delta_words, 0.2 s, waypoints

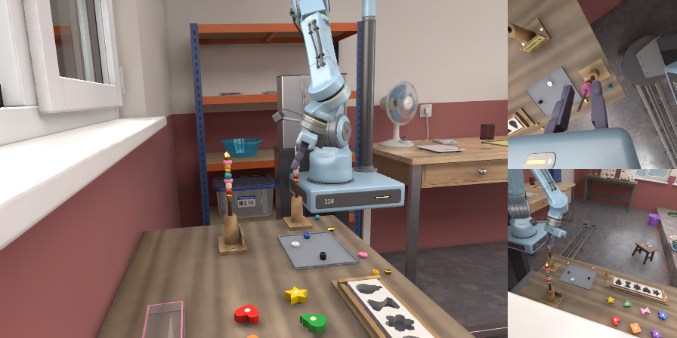R 102 165 922, -42 91 8, 18 0 98, 28. Camera 330, -1 19 98, 100 4 0

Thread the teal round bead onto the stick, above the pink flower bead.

R right 16 up 8 away 1 close 4
